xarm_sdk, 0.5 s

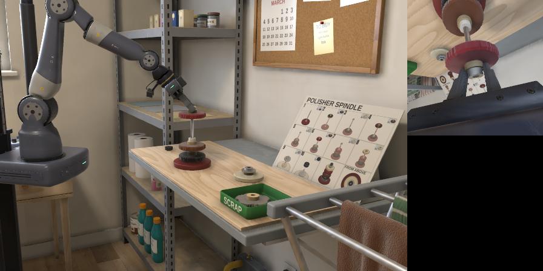R 578 157 1069, 62 20 -76, -29 96 0, 32. Base. Camera 950 -1282 1277, -22 95 -21, 97 22 0
arm.set_servo_cartesian([577.8, 157.4, 1068.6, 179.6, 40.7, -163.1])
arm.set_gripper_position(244)
base.move(0.0, 0.0, 0.0)

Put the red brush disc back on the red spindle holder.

arm.set_servo_cartesian([577.3, 157.8, 1017.7, 179.6, 40.8, -163.1])
arm.set_gripper_position(183)
